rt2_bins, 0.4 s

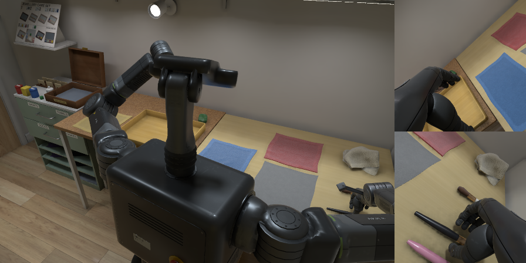R 586 -383 780, -1 0 -100, 99 15 -1, 34, tips 15 22 124, 21 71 125, 4 72 126, -12 72 122, -27 74 109. L 472 311 1134, 0 0 -100, -100 0 0, 96, tips 15 12 123, 21 -106 124, 4 -106 125, -13 -107 122, -28 -104 102. Base. Camera -337 -272 1602, 71 46 -54, 54 -84 -1

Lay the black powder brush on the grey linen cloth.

0 128 128 119 128 128 128 163 128 128 128 128 128 128 128 128 128 128 128 128 128 128 128 128 128 128 128 128 128 0 128 128 128 128 128 128 128 128 128 128 128 128 128 128 128 128 128 128
